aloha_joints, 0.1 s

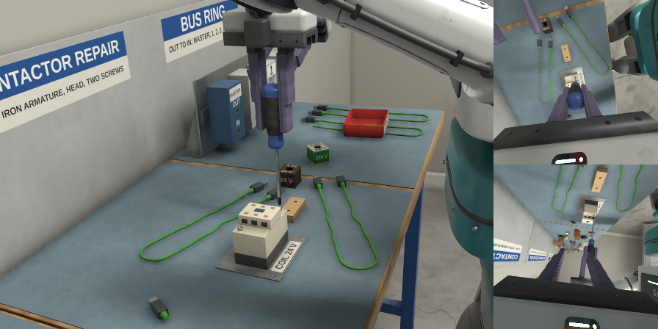R joints 103 77 -97 114 -33 50 120, 431 -145 260, 17 89 -43, -98 19 0, 55. L joints 117 13 -95 94 -63 90 -25, 393 0 219, 0 0 -100, -97 26 0, 29. Torso joints 386. Base. Camera 218 734 478, 27 -88 -40, -96 -26 -7
[2.046, 0.231, -1.654, 1.645, -1.107, 1.566, -0.435, 0.23, 1.794, 1.348, -1.692, 1.996, -0.576, 0.873, 2.088, 0.43, 0.386, 0.000, 0.000, 0.000]

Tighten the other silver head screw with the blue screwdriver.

[2.101, 0.223, -1.716, 1.649, -1.058, 1.517, 0.041, 0.00, 1.794, 1.348, -1.692, 1.997, -0.577, 0.872, 2.087, 0.43, 0.387, 0.000, 0.000, 0.000]
